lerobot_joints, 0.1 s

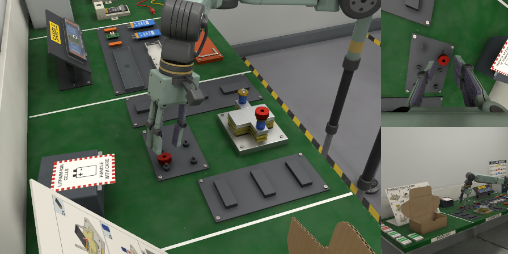R joints 9 93 -78 84 -96 86 -43, 763 359 57, 20 22 -95, 86 43 28, 42. Torso joints 577. Base. Camera 758 946 589, -6 -76 -65, -99 11 -3
{"j1.pos": 9.5, "j2.pos": 92.9, "j3.pos": -78.3, "j4.pos": 83.7, "j5.pos": -96.3, "j6.pos": 86.4, "j7.pos": -43.3, "grip.pos": 35, "t1.pos": 576.8, "forward.pos": 0.0, "left.pos": 0.0, "turn_left.pos": 0.0}

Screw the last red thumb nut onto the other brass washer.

{"j1.pos": 9.0, "j2.pos": 92.5, "j3.pos": -77.9, "j4.pos": 82.0, "j5.pos": -95.1, "j6.pos": 86.9, "j7.pos": -43.8, "grip.pos": 35, "t1.pos": 576.8, "forward.pos": -0.2, "left.pos": -0.1, "turn_left.pos": 0.0}
